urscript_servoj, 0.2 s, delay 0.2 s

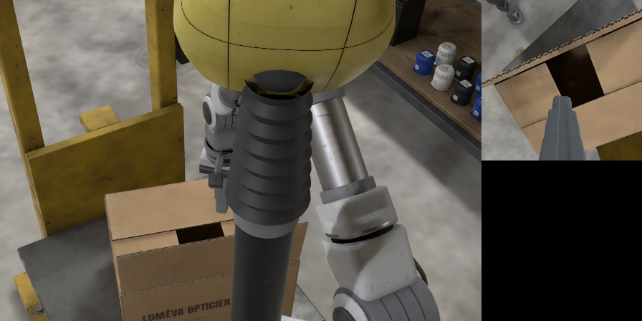R joints -41 42 -2 108 3 30 36, 385 295 384, 1 1 -100, 0 100 1, 0. Torso joints 176. Camera -460 84 1334, 71 15 -69, 24 -97 4
servoj([-0.7074, 0.7383, -0.0366, 1.8790, 0.0540, 0.5169, 0.6351])
rq_move(255)
set_torso([0.176])

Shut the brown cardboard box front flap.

servoj([-0.7495, 0.5745, -0.0373, 2.1786, 0.0589, 0.3891, 0.6654])
